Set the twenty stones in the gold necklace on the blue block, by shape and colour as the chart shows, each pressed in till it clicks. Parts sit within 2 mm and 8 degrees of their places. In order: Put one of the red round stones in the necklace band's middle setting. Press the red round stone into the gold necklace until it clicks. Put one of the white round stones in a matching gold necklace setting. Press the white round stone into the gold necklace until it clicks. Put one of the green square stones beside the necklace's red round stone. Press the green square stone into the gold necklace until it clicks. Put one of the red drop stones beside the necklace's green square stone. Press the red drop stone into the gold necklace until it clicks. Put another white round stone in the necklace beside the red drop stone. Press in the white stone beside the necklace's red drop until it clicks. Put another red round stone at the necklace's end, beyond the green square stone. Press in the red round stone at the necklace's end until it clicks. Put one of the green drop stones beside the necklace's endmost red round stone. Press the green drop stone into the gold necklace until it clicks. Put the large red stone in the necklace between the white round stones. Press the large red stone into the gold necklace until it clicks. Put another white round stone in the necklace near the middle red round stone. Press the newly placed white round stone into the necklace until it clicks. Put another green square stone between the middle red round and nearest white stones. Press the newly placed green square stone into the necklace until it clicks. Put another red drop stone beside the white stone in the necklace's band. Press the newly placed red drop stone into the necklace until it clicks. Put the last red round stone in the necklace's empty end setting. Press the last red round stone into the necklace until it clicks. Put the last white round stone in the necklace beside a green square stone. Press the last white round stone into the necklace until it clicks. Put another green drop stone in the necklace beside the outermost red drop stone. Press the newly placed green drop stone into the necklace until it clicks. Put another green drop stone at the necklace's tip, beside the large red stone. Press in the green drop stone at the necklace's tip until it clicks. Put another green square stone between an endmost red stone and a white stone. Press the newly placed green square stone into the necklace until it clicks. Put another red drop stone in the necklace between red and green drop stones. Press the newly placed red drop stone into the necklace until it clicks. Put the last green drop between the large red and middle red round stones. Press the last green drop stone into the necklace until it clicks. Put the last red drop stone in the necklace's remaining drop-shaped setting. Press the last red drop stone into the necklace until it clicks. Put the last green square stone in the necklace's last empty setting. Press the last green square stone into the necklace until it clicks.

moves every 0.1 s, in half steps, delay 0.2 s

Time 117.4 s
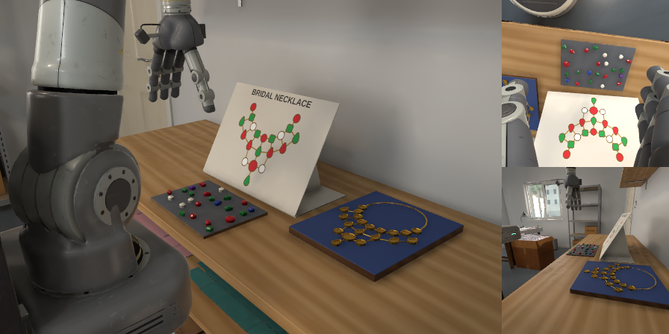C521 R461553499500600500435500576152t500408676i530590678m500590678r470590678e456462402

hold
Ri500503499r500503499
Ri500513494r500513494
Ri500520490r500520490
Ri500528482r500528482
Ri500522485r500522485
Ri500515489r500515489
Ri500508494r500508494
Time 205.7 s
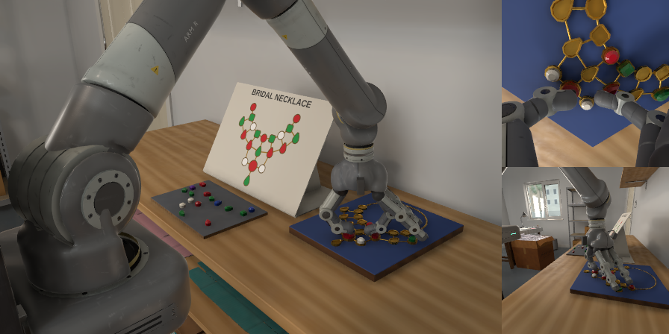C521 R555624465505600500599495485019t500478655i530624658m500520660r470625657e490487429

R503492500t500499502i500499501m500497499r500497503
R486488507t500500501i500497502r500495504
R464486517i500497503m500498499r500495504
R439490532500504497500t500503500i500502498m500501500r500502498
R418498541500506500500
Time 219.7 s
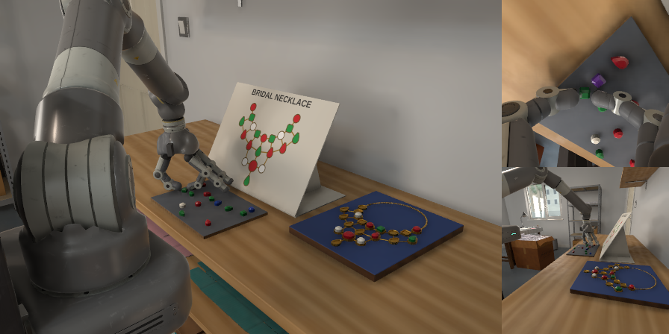C521 R450628539507600499598493483015t500480658i530622659m500518660r470625657e433505458

Rt500504500i500503497m500496500
Rt500505500m500495500
Rm500495500
Rt500504500m500495500
Rt500499499i500503497m500499499
Rt500500499i500501499m500498498r500496504
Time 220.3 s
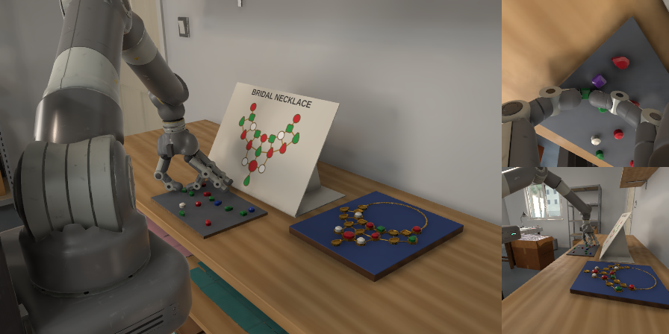C521 R450628539507600499598493483008t500483658i530621660m500514660r470625657e433505458

Ri500499500r500493506
R500496500t500502499m500498499
R500490500500502500500i500500499r500497503
R500478500i500502498m500498500r500497503
R503472497r500497502
R515472489499498502500r500499501
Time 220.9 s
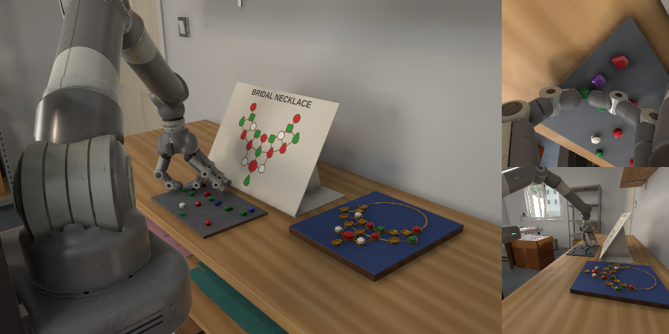C521 R450627539507600499598493483007t500483658i530615665m500513660r470618662e433505457

R534478479
R558488463500506500500
R575496449500516500500
R586498436500536500500
R596496427498554499500
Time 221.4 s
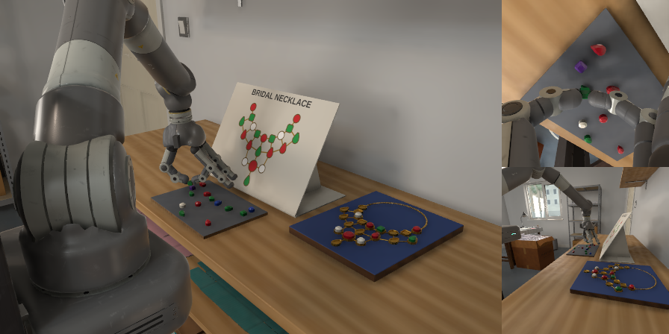C521 R457621534507600499598493481007t500483658i530614666m500513660r470617664e436499454

R597492420498556499500
R597490420500546500500
R597490423500520500500
R601492425498492499500
R601496431497470500500
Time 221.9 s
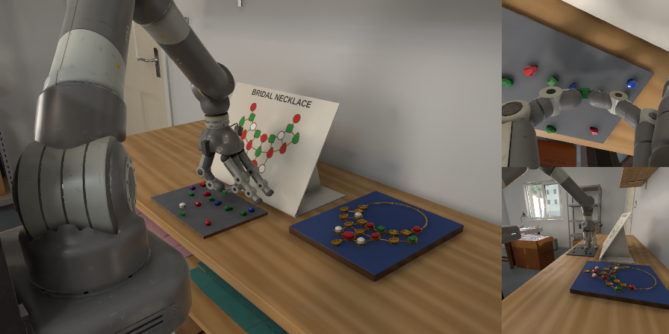C521 R482620515506600497582494443007t500483658i530614666m500513660r470618663e444490447

R604498436499454502500
R609498440500442500500
R612500443498434499500
R612502449498430499500
R616504454500430500500
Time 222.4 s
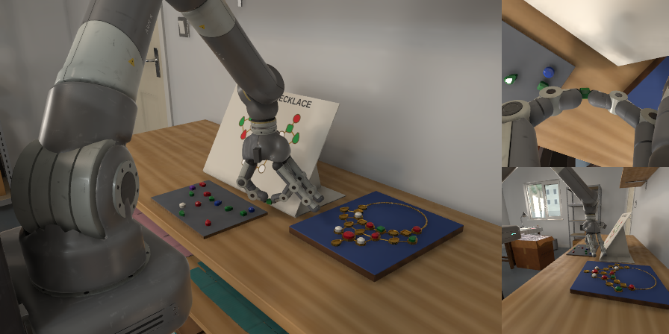C521 R511619496506600498595494470007t500483658i530614666m500513660r470618663e462483439

R619504459500430500500
R619504465500434500500
R610504476500444500500
R596506482500454500500
R573504491501470498500
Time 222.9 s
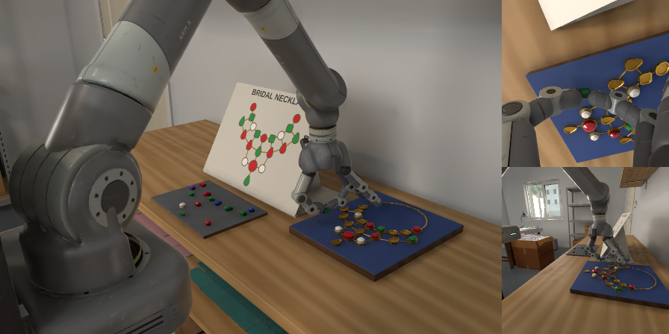C521 R543620484506600502593493536007t500483658i530614666m500513660r470618663e486486431

R549502498501484498500
R524500500500492500500
hold
R500500500501500498500
hold
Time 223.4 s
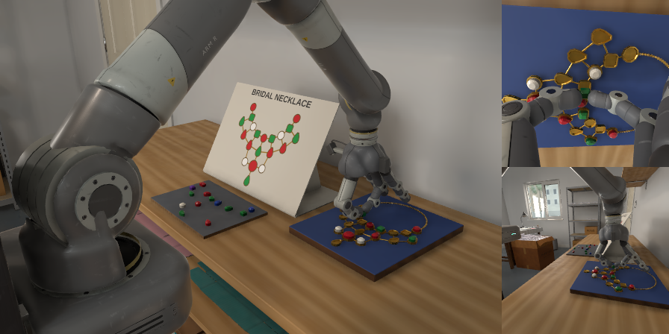C521 R561621482505600503581494559007t500483658i530614666m500513660r470618663e498492428

hold
R501506498500502500500
R501514498
R500516500
R502512501
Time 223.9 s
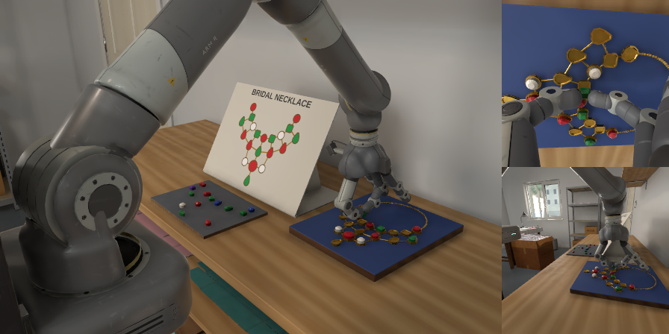C521 R561621482506600504581493558007t500483658i530614666m500513660r470618663e498492428

R500508500
R500506500
R500504500
R500502500
hold
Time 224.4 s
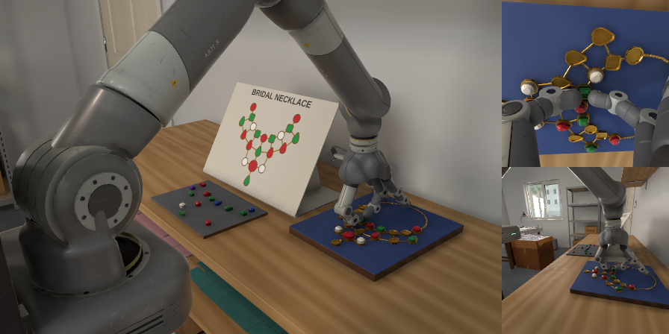C521 R561624482506600504581493558007t500483658i530614666m500513660r470618663e499493429

hold
Rt500501500i500503498m500498499
R500502500t500499500i500501500m500499500
Rt500498500m500502500
R500498500t500497500m500503500
R500492500t500496500i500498501m500504500
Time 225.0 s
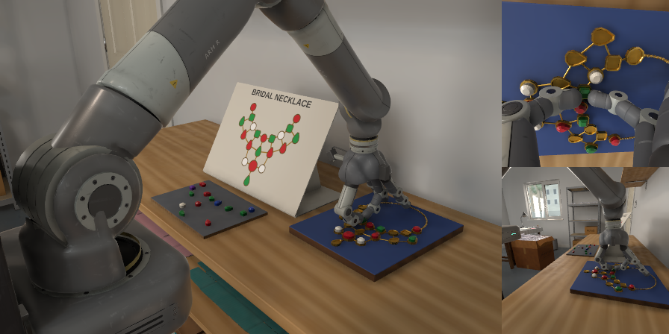C521 R561625482506600504581493558007t500483658i530614666m500513660r470618663e499494429

R503486503t500498500i500501499m500504500r500502499
R512488508i500507495r500504496
R520492514i500510492r500505495
R520498514i500509493
R513504509r500505496
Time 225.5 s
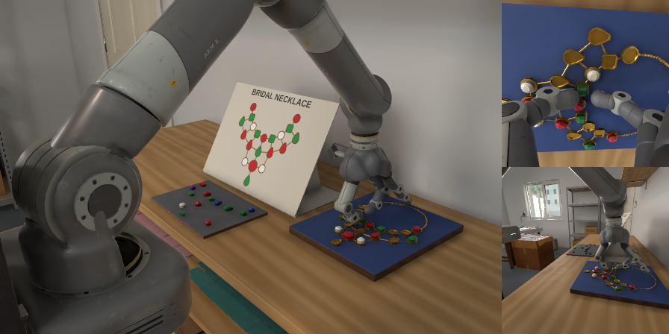C521 R562623483506600504581493558015t500480658i530615665m500518660r470618663e499493429

R506512502i500503497
R500518500
R498522499r500505496
R498524499t500499502i500504496
R500522500t500498504i500503497
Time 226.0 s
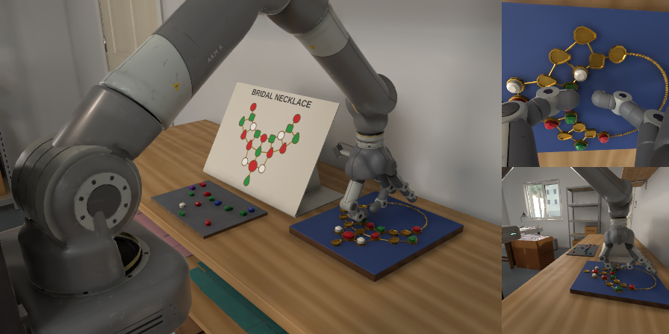C521 R565623485506600504581493558014t500481656i530622660m500518660r470622660e501496430

hold
Rt500497506
Rt500496506i500503497
Rt500496507
R502514501t500495507i500503497
R502508501t500495508i500506494
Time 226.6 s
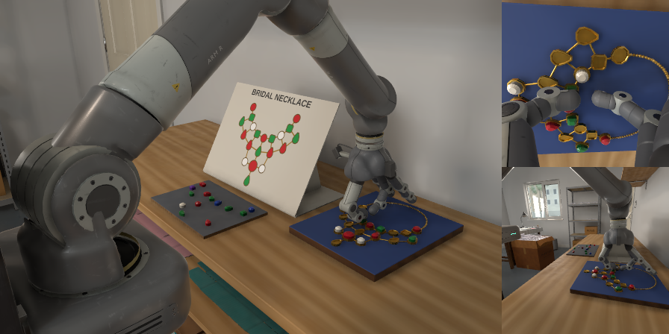C521 R565624484505600504581494558013t500482655i530619662m500518660r470623659e501497430

R500502500t500495507
R497496497t500495506i500507494
R481492494500504500500
R461490493500510500500i500503497
R434492494501518498500t500497501i500504497
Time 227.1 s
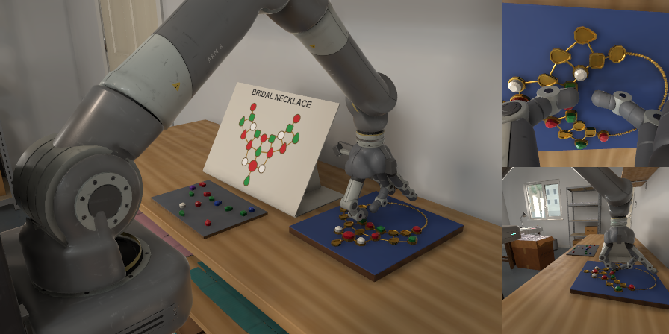C521 R565622484505600504581494558016t500479661i530620661m500518660r470623659e501496430

R414496493501526498500t500502497i500503497
R396496495500536500500t500503496
R385494496499544502500t500503496
R379494500499546502500i500504496
R379494500500542500500
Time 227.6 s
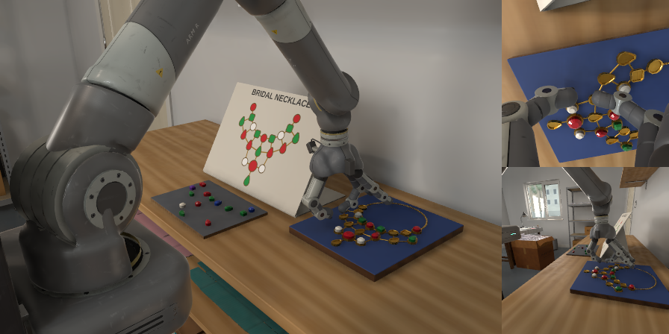C521 R542621483506600503593493536017t500478660i530622660m500518660r470623659e488486430

R378496498499530502500
R378500498499514502500
R384502498497498500500
R385504502497482500500
R387506506499468502500
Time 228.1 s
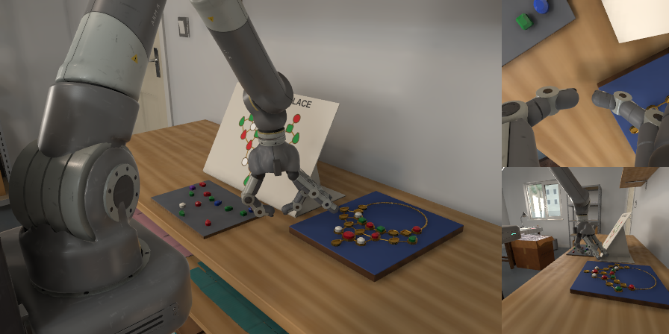C521 R509620482507600501599493509016t500480658i530622660m500518660r470623659e467477430

R387508512500458500500
R397506520500456500500
R410502526499460502500
R434506525500470503500
R456510520500480503500
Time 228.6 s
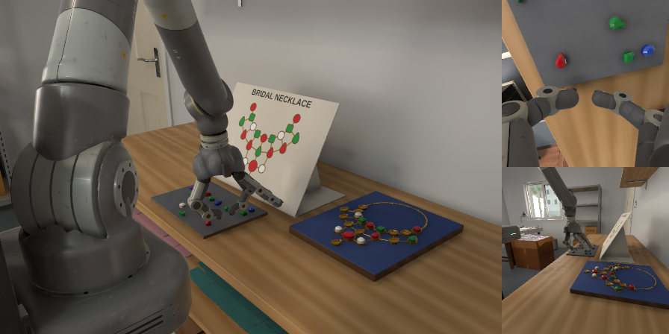C521 R479621486507600503591492541016t500480658i530622660m500518660r470623659e454473428

R478508510
R495502503500498500500
hold
hold
R502510501500502500500
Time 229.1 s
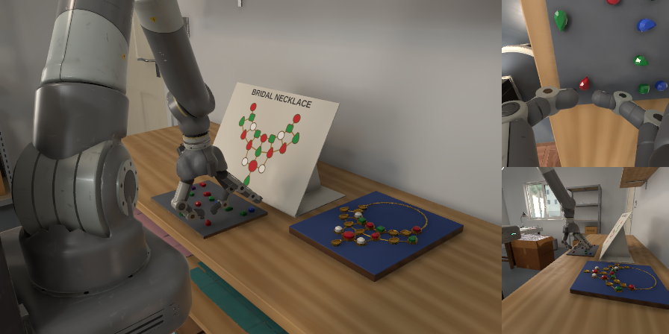C521 R471623489506600504585493553016t500480658i530622660m500518660r470623659e451474430

R499520502500504500500
R499522502
R500520500
R502514501
R500508500
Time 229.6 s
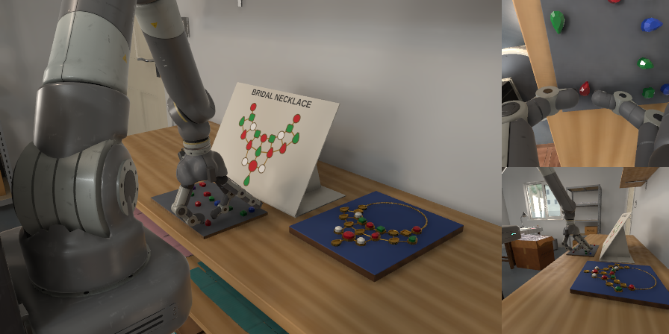C521 R471626490506600503586493551016t500480658i530622660m500518660r470623659e451476432

R500504500
hold
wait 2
Rt500505500i500503497m500495500
hold
Rm500495500
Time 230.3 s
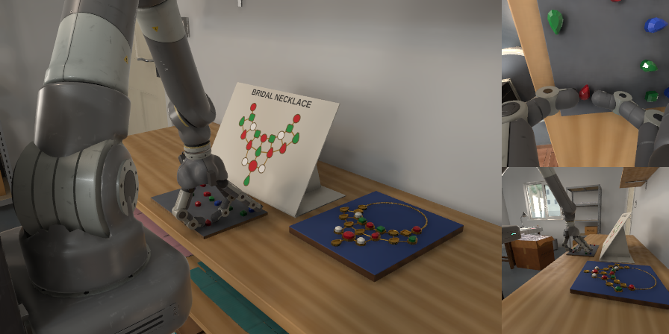C521 R471628490506600503586493551016t500480658i530622660m500518660r470623659e451477434

Rt500504500m500495500
Rt500499499m500499499
Rt500500499i500501499m500498499r500499500
R500498500i500499500m500498498r500498501
R500494500t500502499i500499501m500497499r500498502
